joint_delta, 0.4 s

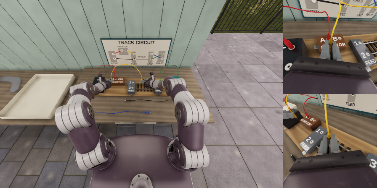R joints -5 45 48 50 118 42 35, 659 -8 107, 64 64 -43, 71 -70 0, 12. L joints 22 37 62 45 118 42 35, 659 288 111, 86 -29 -42, -32 -95 -1, 12. Torso joints 732. Base. Camera 17 2 779, 59 0 -81, 1 -100 0

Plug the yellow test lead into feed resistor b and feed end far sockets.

R503498502502498502499489 L498498501501502499499489 B500500500
